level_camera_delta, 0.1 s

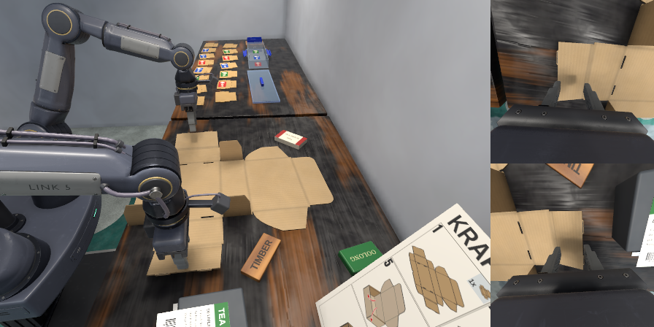R -133 454 308, -1 100 9, 11 9 -99, 45. L -191 455 809, 1 100 -9, 11 -9 -99, 45. Base. Camera 1307, -1 61 79, 100 2 0

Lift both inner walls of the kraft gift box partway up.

R499534488492502499500 L503534517508502501500 B500500500
